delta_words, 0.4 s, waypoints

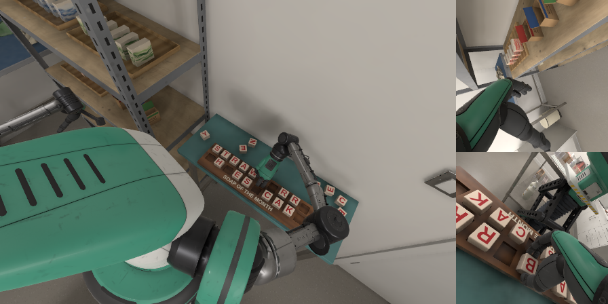R 200 840 371, -6 100 6, -61 1 -79, 35, tips 14 19 125, 24 69 126, 6 69 125, -10 43 56, -22 42 51. L -587 659 522, -69 70 -20, 1 -27 -96, 96, tips 15 12 123, 21 -106 124, 4 -106 125, -13 -107 122, -28 -104 102. Base. Camera 879, 4 85 52, 100 -5 0

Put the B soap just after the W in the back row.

R right 2 up 22 tipaway 0 open 18t500493500i500512500m500511500r500499504l501497503 L right 0 B500500500
